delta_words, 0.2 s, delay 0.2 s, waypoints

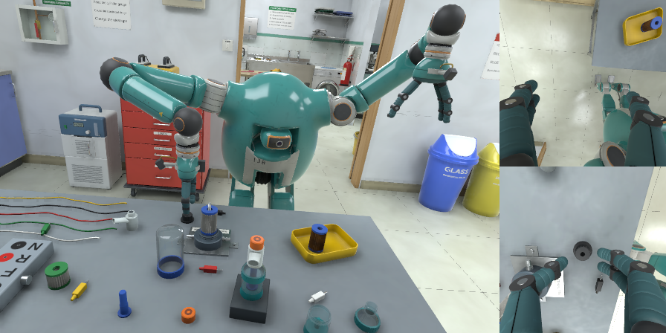R -137 448 750, 0 100 -1, -10 1 100, 44, tips 0 -31 146, 12 29 147, -12 30 147. L 480 163 836, 0 100 0, -100 0 -3, 126, tips 0 75 145, 12 -74 147, -12 -74 147. Base. Camera 500, 3 39 92, 100 -8 0

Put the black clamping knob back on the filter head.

R down 24 open 1t500500500i500500500m500500500 L right 0 B500500500
